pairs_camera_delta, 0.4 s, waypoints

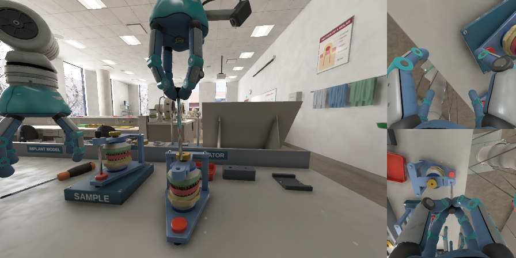R -21 -57 198, -1 99 10, -76 6 -65, 8, tips 0 -8 122, 9 0 123, 0 13 122, -11 0 123. L -281 53 244, 1 99 11, -10 -11 99, 96, tips 0 55 123, 54 0 123, 0 -54 123, -55 0 123. Base. Camera 207, 0 -99 -11

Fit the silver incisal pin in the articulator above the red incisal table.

R: position x=-2 y=+10 z=+1 grip=-8 thumb thumb_x=+0 thumb_y=+14 thumb_z=-9 index index_x=-22 index_y=+2 index_z=-15 middle middle_x=-1 middle_y=-23 middle_z=-15 ring ring_x=+24 ring_y=+2 ring_z=-16 | L: position x=+0 y=+0 z=+0 grip=+1 thumb thumb_x=+0 thumb_y=+0 thumb_z=+0 index index_x=+0 index_y=+0 index_z=+0 middle middle_x=+0 middle_y=+0 middle_z=+0 ring ring_x=+0 ring_y=+0 ring_z=+0 | base forward=+0 left=+0 turn_left=+0.0
